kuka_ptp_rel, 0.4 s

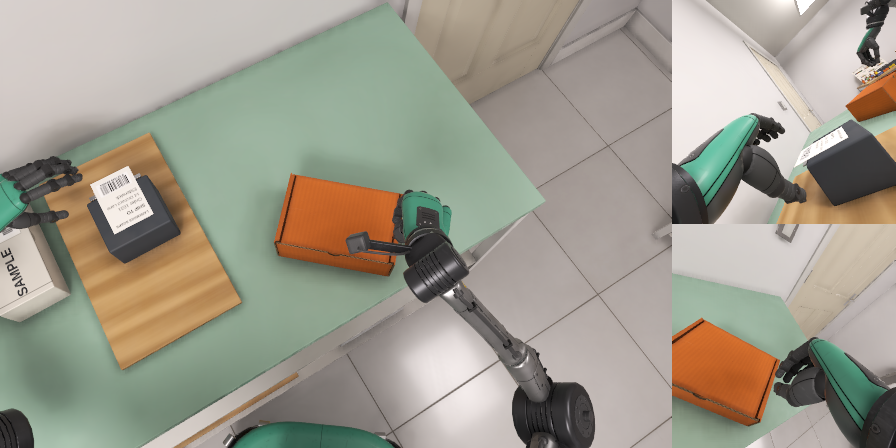R joints 67 29 -40 110 33 -101 56, 563 -96 162, 11 13 -98, 99 -13 10, 5, tips 15 37 125, 21 57 125, 4 57 125, -13 57 121, -28 60 109. L joints 44 59 -11 48 141 -77 -87, 575 488 118, 54 -57 -62, -42 45 -79, 90, tips 15 6 124, 21 -99 125, 4 -99 125, -12 -100 122, -27 -96 106. Torso joints 229. Base. Camera 256 0 962, 35 1 -94, 9 -100 2

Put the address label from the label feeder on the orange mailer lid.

R: PTP_REL {A1 0.03, A2 -0.08, A3 -0.06, A4 -0.18, A5 -0.04, A6 0.06, A7 -0.04}
L: PTP_REL {A1 0.38, A2 -0.65, A3 0.21, A4 -1.33, A5 -0.03, A6 -0.66, A7 -0.98}
L: GRIP(89.3)
